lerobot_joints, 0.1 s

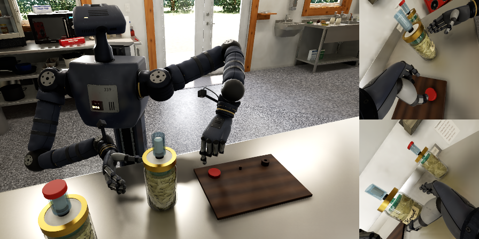R joints 35 9 -80 118 -37 -59 156, 405 198 89, 26 97 0, 97 -26 -1, 96, tips 15 -12 123, 21 106 124, 4 106 125, -13 107 122, -28 103 103. L joints 58 126 -63 128 124 -45 -32, 314 434 100, 0 0 -100, -89 46 0, 36, tips 15 -11 124, 15 -82 125, 6 -43 74, -10 -41 66, -22 -39 60. Torso joints 646. Camera 937 420 568, -87 -12 -48, -13 99 -2
{"right_j1.pos": 35.3, "right_j2.pos": 9.3, "right_j3.pos": -80.3, "right_j4.pos": 118.2, "right_j5.pos": -37.1, "right_j6.pos": -58.7, "right_j7.pos": 155.6, "right_grip.pos": 100, "right_thumb_x.pos": 15.1, "right_thumb_y.pos": -11.7, "right_thumb_z.pos": 122.8, "right_index_x.pos": 20.9, "right_index_y.pos": 105.7, "right_index_z.pos": 123.8, "right_middle_x.pos": 4.0, "right_middle_y.pos": 106.0, "right_middle_z.pos": 125.1, "right_ring_x.pos": -12.6, "right_ring_y.pos": 107.1, "right_ring_z.pos": 121.6, "right_little_x.pos": -27.8, "right_little_y.pos": 103.4, "right_little_z.pos": 102.7, "left_j1.pos": 57.7, "left_j2.pos": 126.0, "left_j3.pos": -63.0, "left_j4.pos": 128.0, "left_j5.pos": 123.5, "left_j6.pos": -45.5, "left_j7.pos": -31.6, "left_grip.pos": 38, "left_thumb_x.pos": 15.2, "left_thumb_y.pos": -11.4, "left_thumb_z.pos": 124.3, "left_index_x.pos": 15.2, "left_index_y.pos": -82.5, "left_index_z.pos": 125.5, "left_middle_x.pos": 6.2, "left_middle_y.pos": -43.3, "left_middle_z.pos": 74.0, "left_ring_x.pos": -10.0, "left_ring_y.pos": -40.6, "left_ring_z.pos": 65.8, "left_little_x.pos": -21.7, "left_little_y.pos": -38.9, "left_little_z.pos": 59.7, "t1.pos": 646.4}

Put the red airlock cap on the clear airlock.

{"right_j1.pos": 35.3, "right_j2.pos": 9.3, "right_j3.pos": -80.3, "right_j4.pos": 118.2, "right_j5.pos": -37.1, "right_j6.pos": -58.7, "right_j7.pos": 155.6, "right_grip.pos": 100, "right_thumb_x.pos": 15.1, "right_thumb_y.pos": -11.9, "right_thumb_z.pos": 122.8, "right_index_x.pos": 21.3, "right_index_y.pos": 106.2, "right_index_z.pos": 123.6, "right_middle_x.pos": 4.1, "right_middle_y.pos": 105.9, "right_middle_z.pos": 125.0, "right_ring_x.pos": -12.6, "right_ring_y.pos": 107.4, "right_ring_z.pos": 121.7, "right_little_x.pos": -28.3, "right_little_y.pos": 105.4, "right_little_z.pos": 101.9, "left_j1.pos": 58.4, "left_j2.pos": 125.5, "left_j3.pos": -70.1, "left_j4.pos": 126.9, "left_j5.pos": 122.1, "left_j6.pos": -41.9, "left_j7.pos": -36.0, "left_grip.pos": 39, "left_thumb_x.pos": 15.3, "left_thumb_y.pos": -10.8, "left_thumb_z.pos": 124.3, "left_index_x.pos": 15.2, "left_index_y.pos": -82.2, "left_index_z.pos": 125.7, "left_middle_x.pos": 6.4, "left_middle_y.pos": -43.4, "left_middle_z.pos": 73.9, "left_ring_x.pos": -10.0, "left_ring_y.pos": -40.6, "left_ring_z.pos": 66.0, "left_little_x.pos": -21.5, "left_little_y.pos": -38.9, "left_little_z.pos": 59.9, "t1.pos": 646.5}
